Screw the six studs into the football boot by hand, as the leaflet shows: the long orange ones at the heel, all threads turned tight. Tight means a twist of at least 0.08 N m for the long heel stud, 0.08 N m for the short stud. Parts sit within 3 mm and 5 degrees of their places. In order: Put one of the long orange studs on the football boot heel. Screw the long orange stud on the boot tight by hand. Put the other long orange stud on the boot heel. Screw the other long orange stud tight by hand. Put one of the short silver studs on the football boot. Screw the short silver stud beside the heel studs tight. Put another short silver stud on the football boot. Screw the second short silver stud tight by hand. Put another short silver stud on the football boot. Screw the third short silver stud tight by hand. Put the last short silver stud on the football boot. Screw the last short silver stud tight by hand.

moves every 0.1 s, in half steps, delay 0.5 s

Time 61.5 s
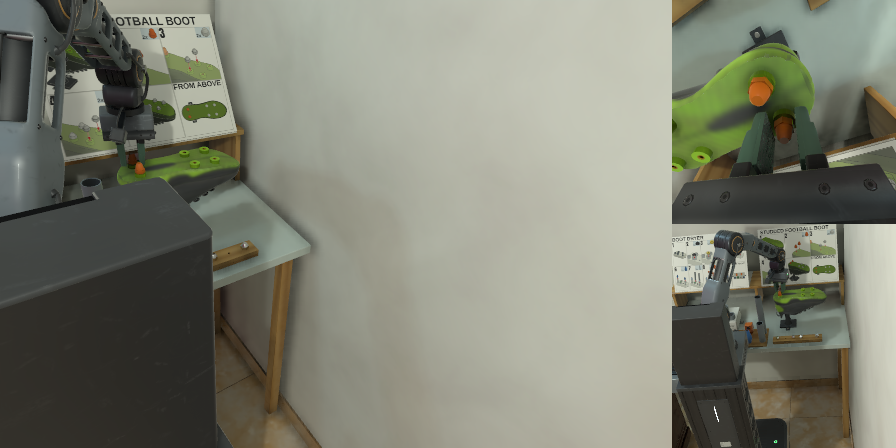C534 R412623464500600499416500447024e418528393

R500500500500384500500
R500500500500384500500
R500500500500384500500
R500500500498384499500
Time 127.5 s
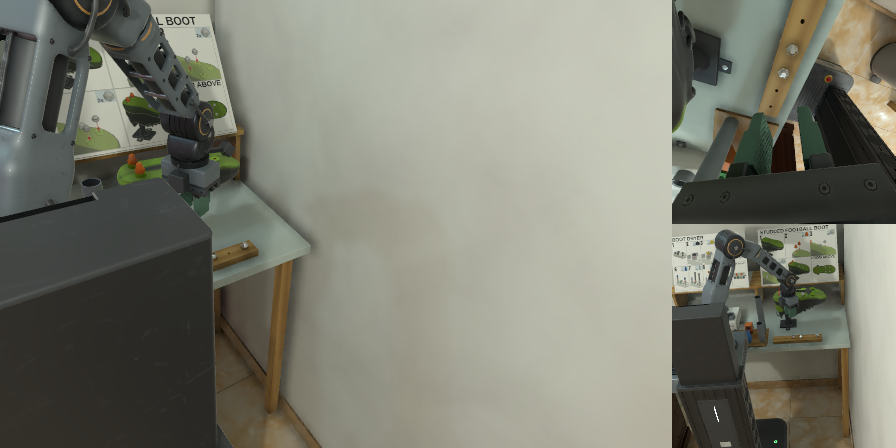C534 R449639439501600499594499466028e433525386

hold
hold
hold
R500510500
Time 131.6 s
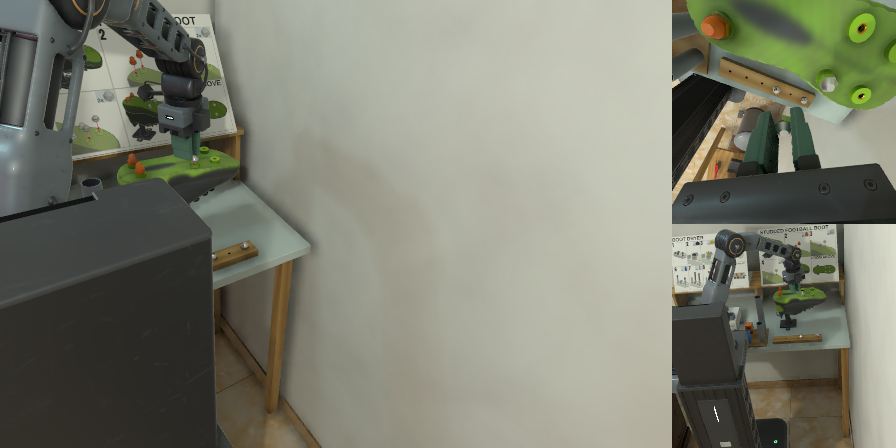C534 R441613462501600498512502599016e428525388

R481514553500414500500
R488518538500438500500
R492520521500460500500
R498512508501482502500
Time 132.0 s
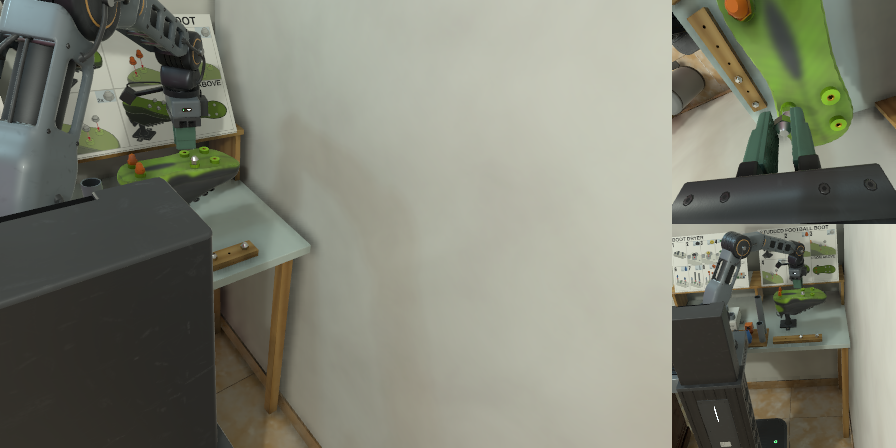C534 R437613473501600498442502581016e428531397

hold
R502500501500500500500
hold
hold
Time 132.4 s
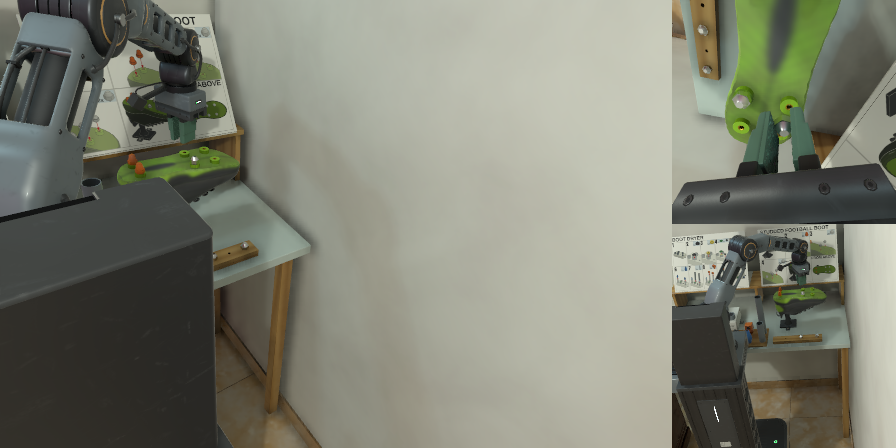C534 R434615482501600498410502543016e427536403

R498504499
R498510499
R500516500
R502516501
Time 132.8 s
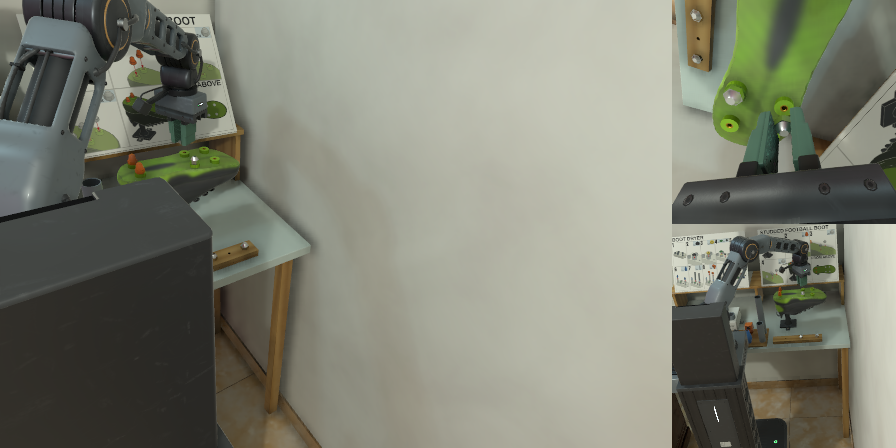C534 R433617483501600499406501535016e427537404

R502516501
R500514500
R500512500
R501508498500502500500
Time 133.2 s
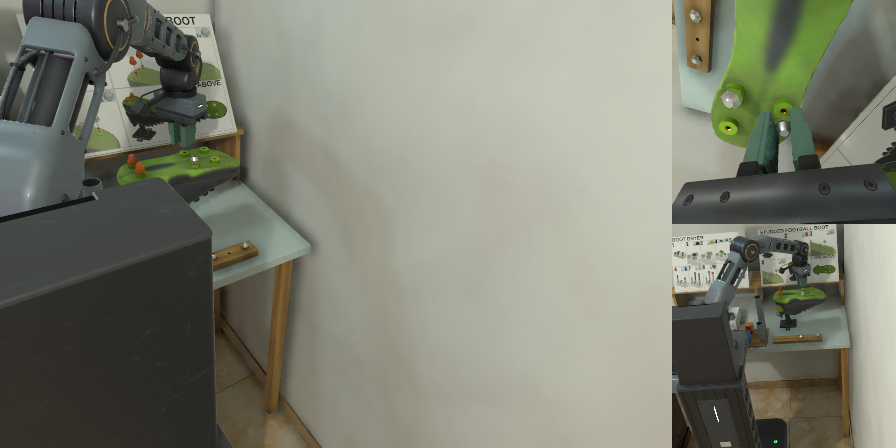C534 R433618483501600498406501535016e427538404

R501504498500516500500
R500504500500534500500
R500504500500550500500
R500504500500556500500
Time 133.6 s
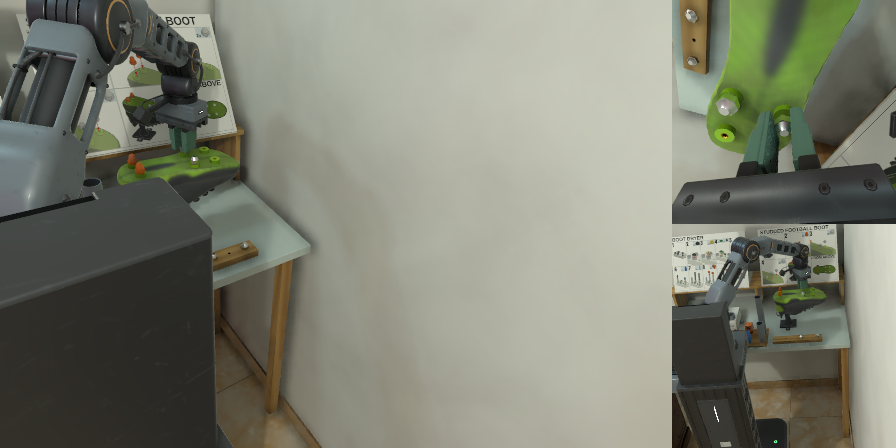C534 R433622483501600499406501535016e427539406

R500504500500538500500
R500504500500516500500
hold
hold
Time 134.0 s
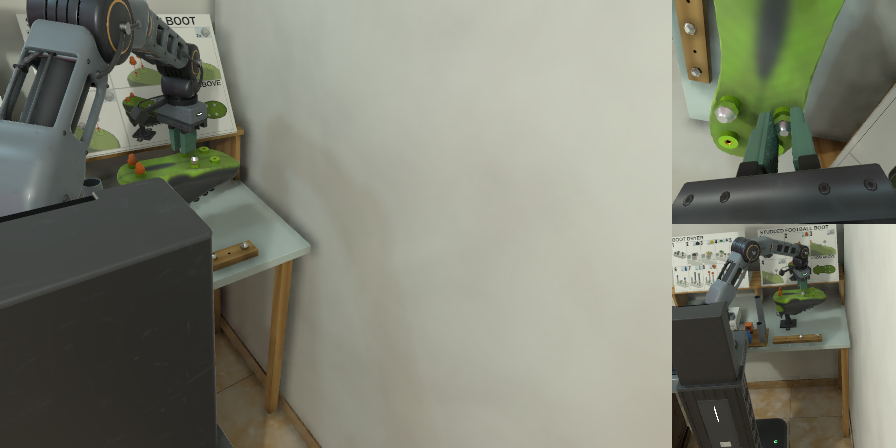C534 R433622483500600499413501550016e427539406

R500504500500544500500
R500504500501588498500
R500504500501610498500
R501504498500610500500
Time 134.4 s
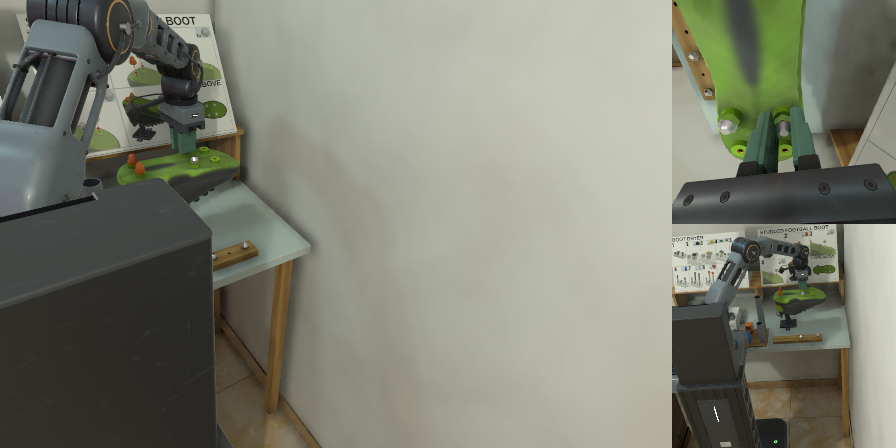C534 R433622483500600499426501568016e427539406

R501504498500610500500
R501504498500612500500
R501504498500612500500
R501504498500612500500
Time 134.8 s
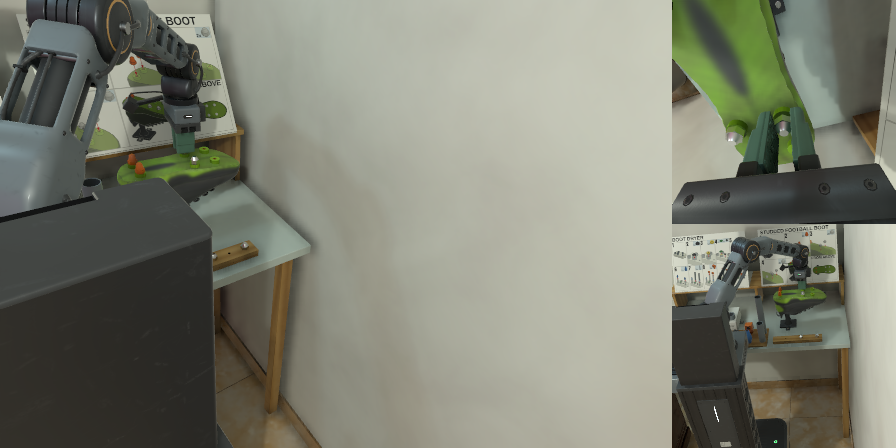C534 R433622483501600499467501594016e427539405

R501504498500612500500
R501504498500612500500
R499504498500610500500
R499504498500610500500
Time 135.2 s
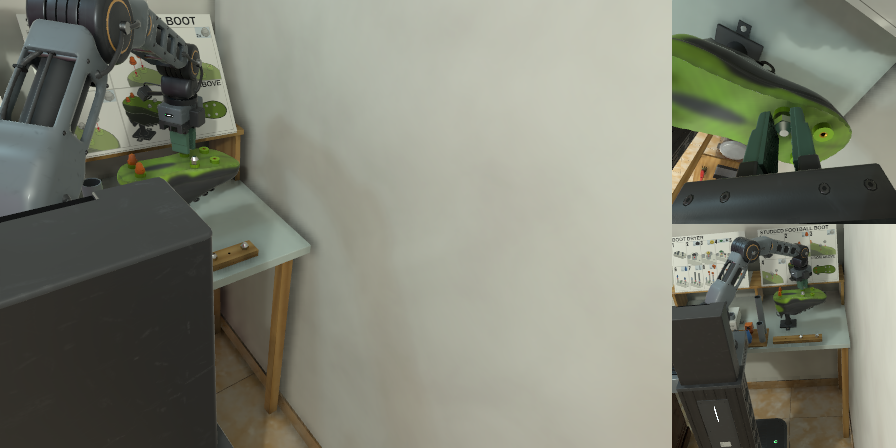C534 R433622483501600499544500590016e427539405

R499504498500612500500
R499504498500612500500
R499504498500612500500
R499504498500612500500
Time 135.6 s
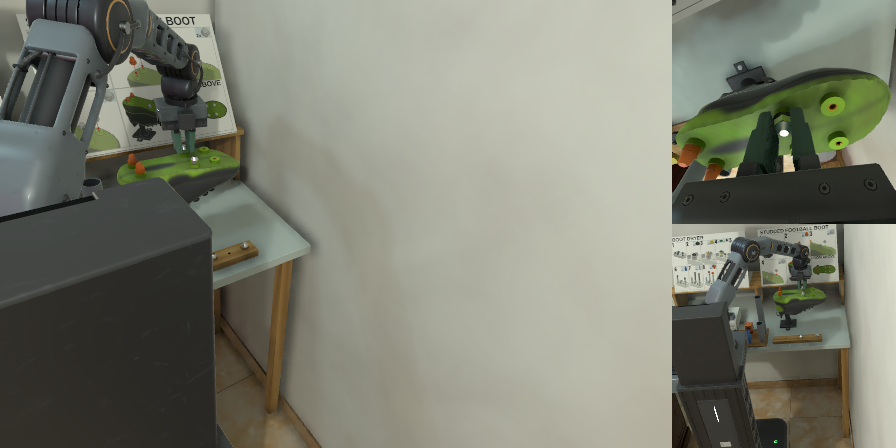C534 R433622483501600499595500532016e427539405

R499504498500610500500
R499504498500610500500
R499504498500612500500
R498504499499612502500
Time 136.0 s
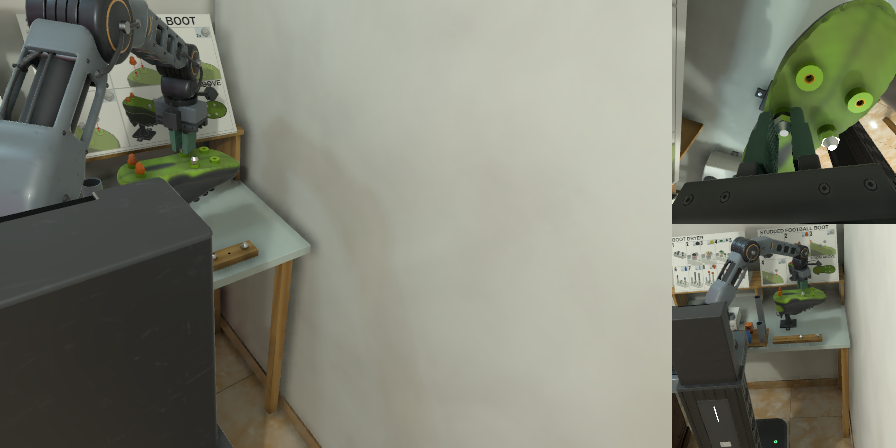C534 R433622483501600500589499455016e427539405

R498504499499612502500
R498504499500610500500
R498504499500610500500
R498504499500612500500
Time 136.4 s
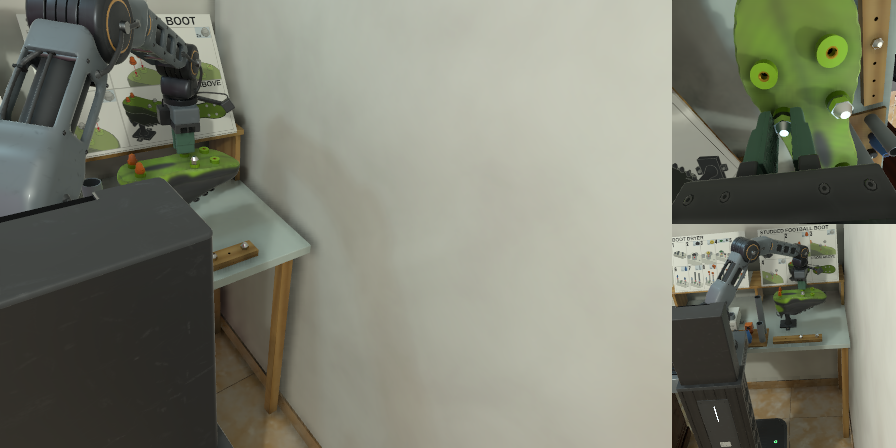C534 R433622483501600499531499405016e427539405

R498504499500612500500
R498504499500608500510
R498504499500592500508
R498504499500572500500
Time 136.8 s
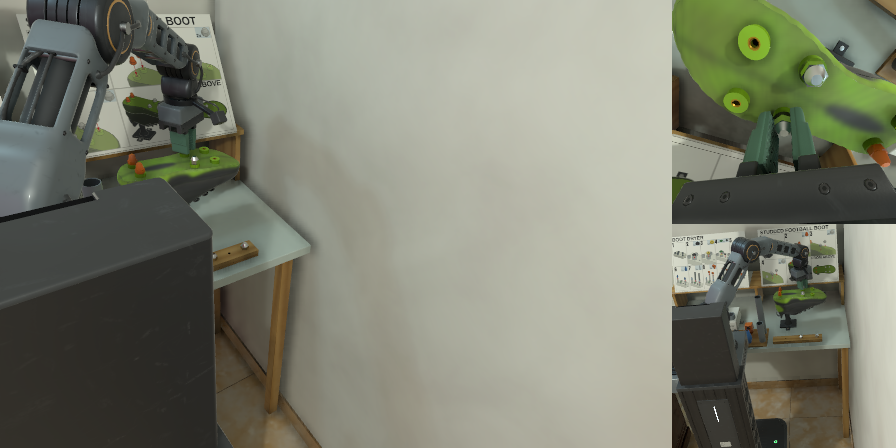C534 R433622483501600499463499407016e427539406

R498504499500540500500
hold
hold
R500500500500492500500
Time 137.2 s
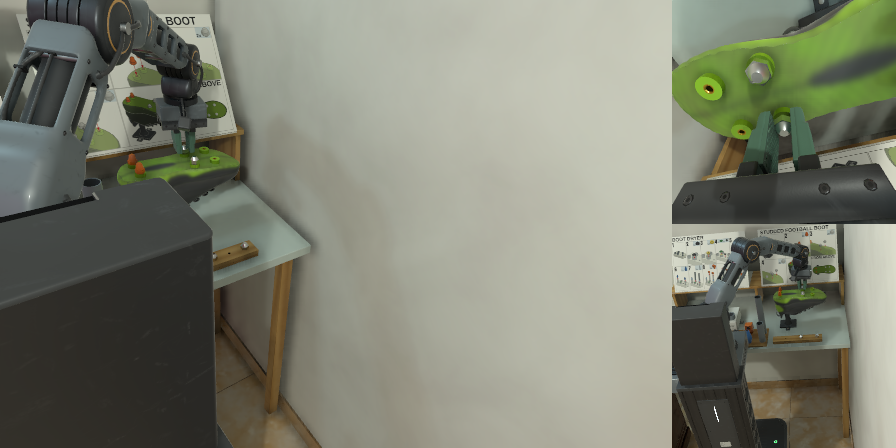C534 R433622483501600499409500459016e427539406

R500500500500454500500
R500500500500412500500
R500498500500388500500
R500498500500384500500
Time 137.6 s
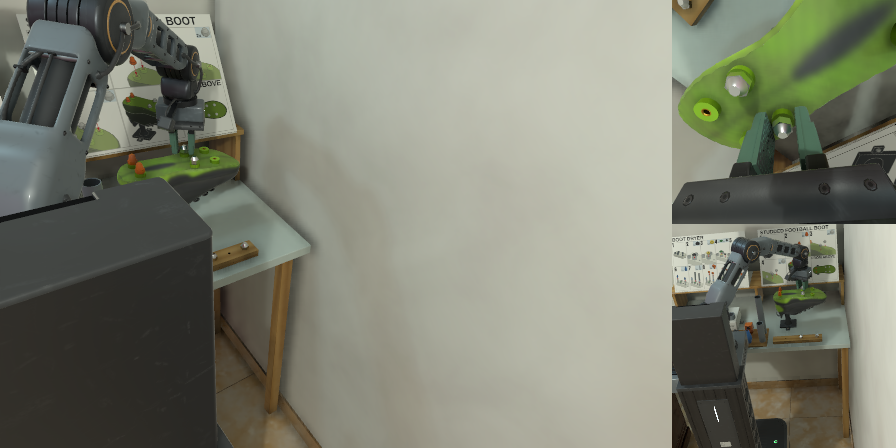C534 R433623483500600499402500483024e427539406

R500500500500384500500
R501500498498384499500
R502500499498384499500
R502500501499384502500
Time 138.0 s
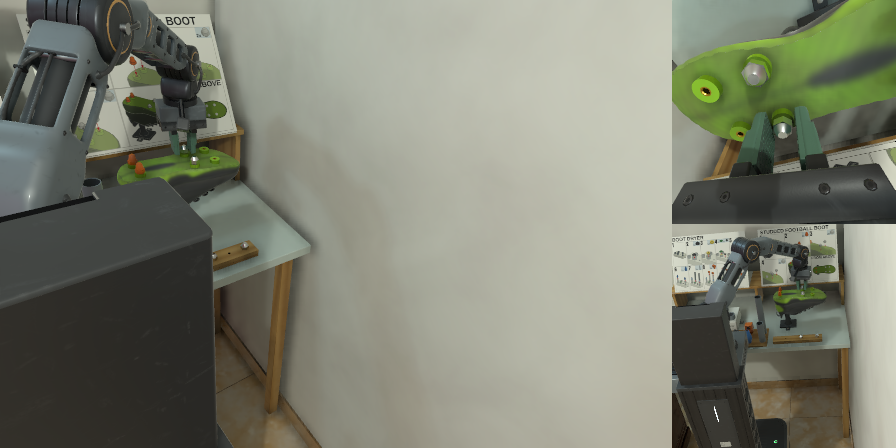C534 R433623483501600499423500436024e427539406

R500500500499386502500
R500500500500386500500
R498498499498384499500
R500498500498384499500
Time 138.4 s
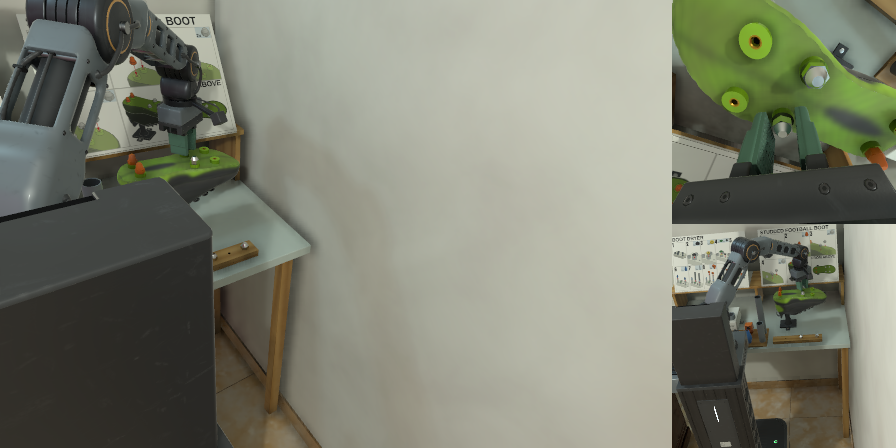C534 R433623483501600499486499401024e427539405

R500500500500384500500
R500502500499384502500
R500500500498384501500
R500500500498384499500
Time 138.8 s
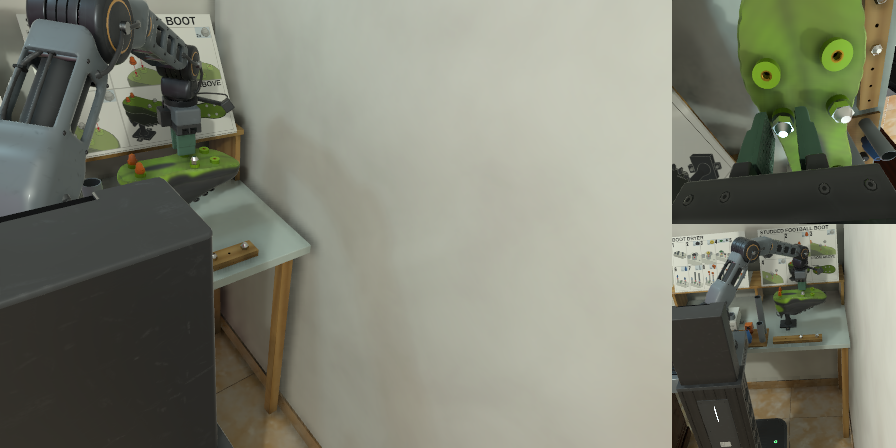C534 R433623483501600499563499423024e427539405

R500500500500386500500
R500500500500384500500
R500500500500384500500
R500500500500384500500
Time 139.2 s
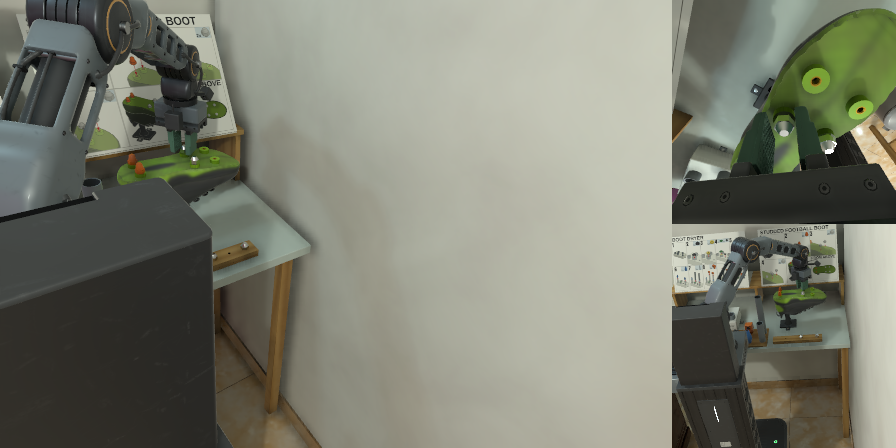C534 R433622483500600498600500506024e427539406

R500500500499386502500
R500500500498384501500
R500500500498384499500
R500500500500388500500
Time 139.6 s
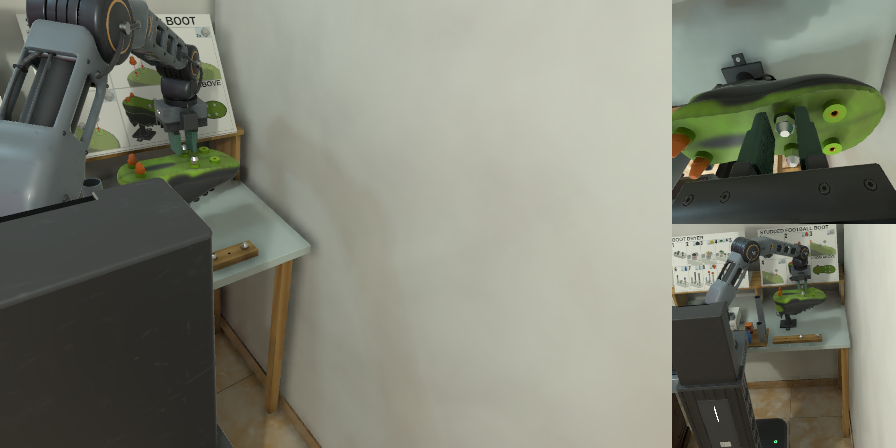C534 R433623483501600499563500578024e427539405

R500498500500406500500
R500500500500430500486
R500500500500460500500
R500500500500484500500
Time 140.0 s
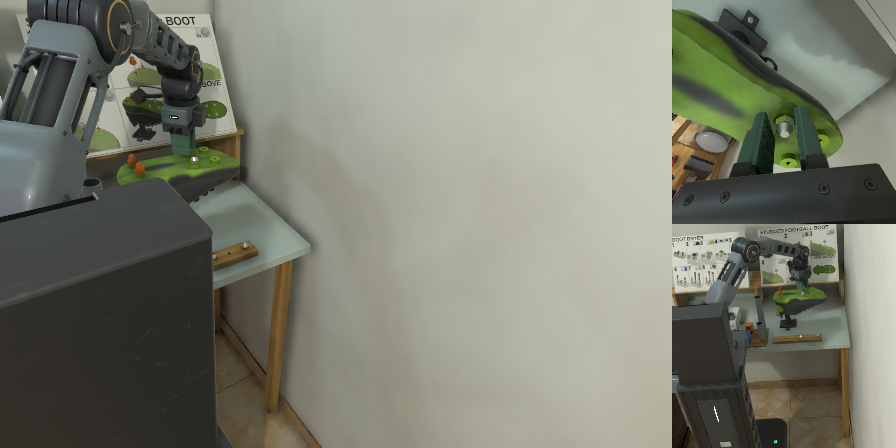C534 R433623483501600498495502600024e427539406

hold
hold
hold
hold
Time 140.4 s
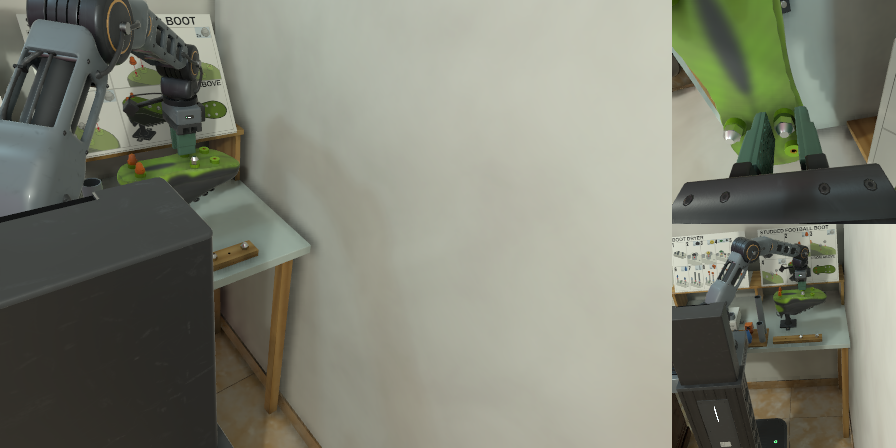C534 R433623483501600499437502578024e427539406

hold
R500500500500546500500
R500500500500592500500
R500500500502614501500
R500500500502616501500
R501500498500616500500
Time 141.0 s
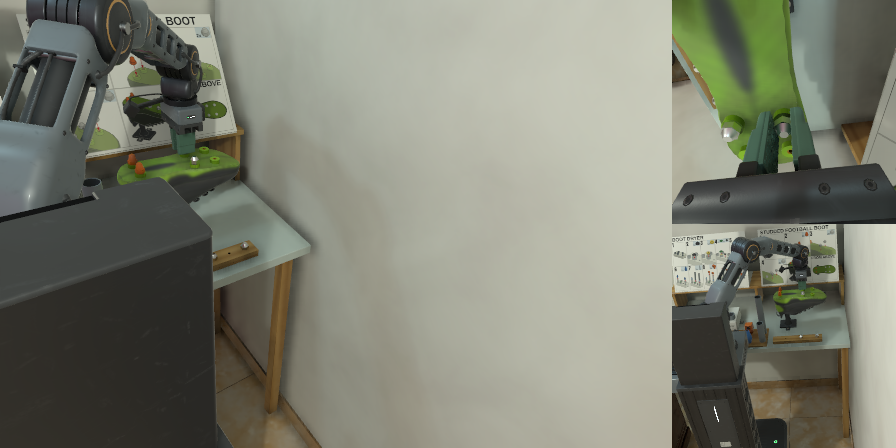C534 R433622483501600499436502577016e427539406

R501500498500616500500
R501500498500616500500
R501500498500616500500
R501500498500616500500
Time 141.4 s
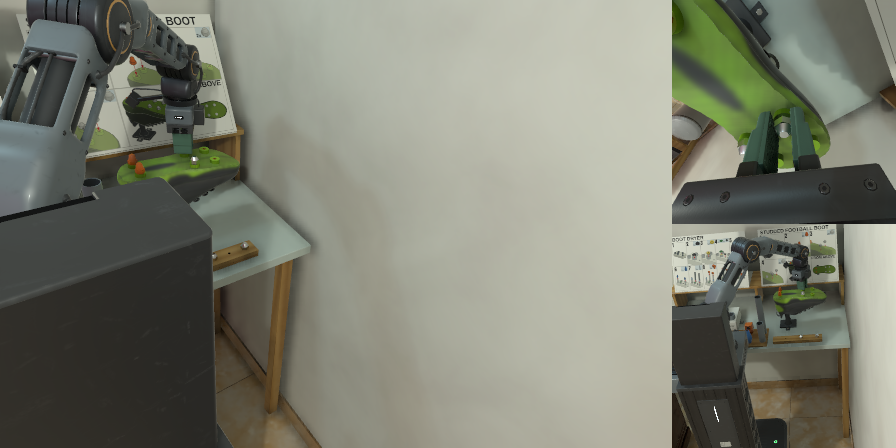C534 R433622483501600499504501600016e427539406

R501500498500616500500
R501500498500616500500
R499500498500616500500
R499500498500616500500
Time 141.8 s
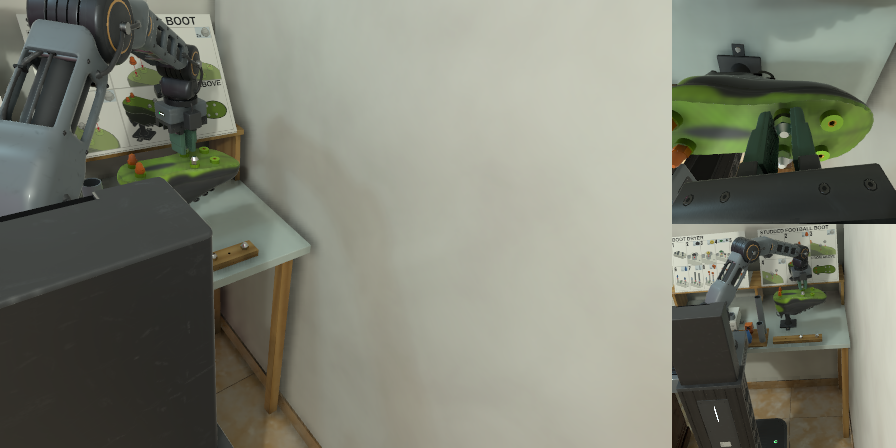C534 R433623483500600499577500564016e427539406

R499500498500616500500
R499500498500616500500
R499500498500616500500
R499500498500616500500
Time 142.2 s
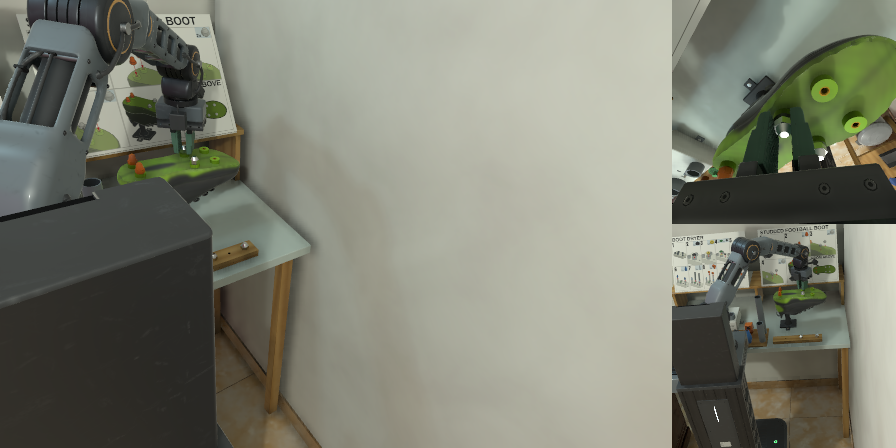C534 R433623483500600499599499486016e427539406

R499500498500616500500
R499500498500616500500
R499500498500616500500
R498500499500616500500
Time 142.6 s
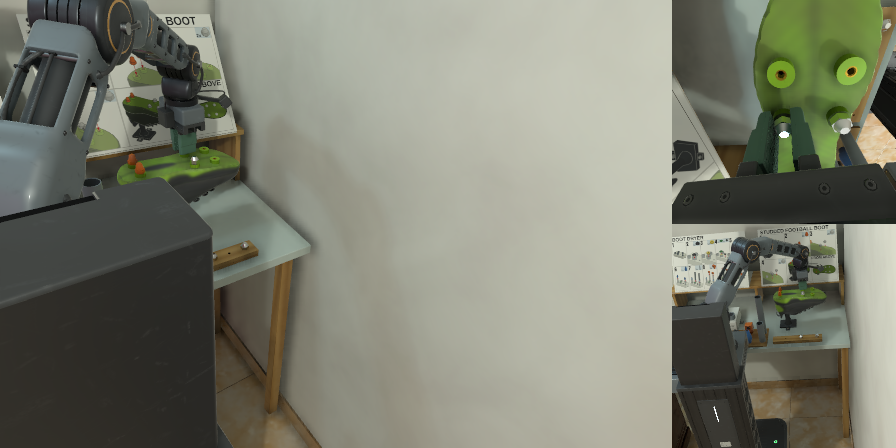C534 R434623483501600499556499417016e427539406

R498500499500616500500
R498500499501616498500
R498500499501612498510
R498500499500594500508
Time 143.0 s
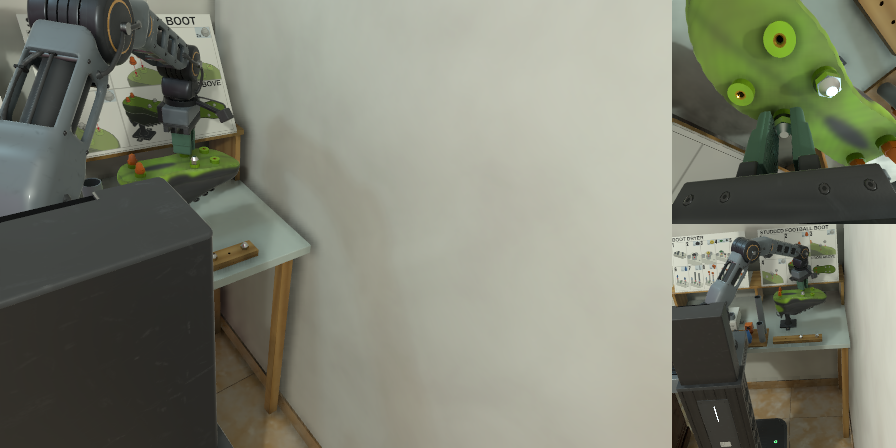C534 R434623483500600499476499403016e427539406

R498500499500572500500
R498500499500540500500
hold
hold
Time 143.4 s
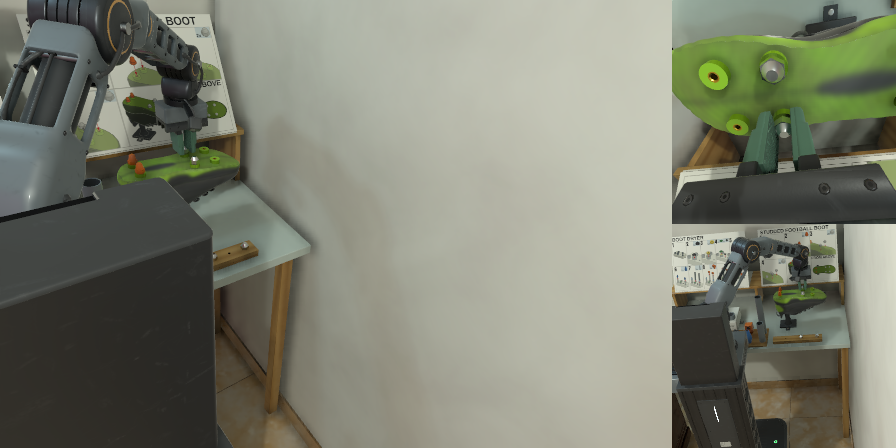C534 R433623483501600499413500452016e427539406

R502500501500490500500
R500500500500452500500
R500500500500412500500
R500500500500390500500
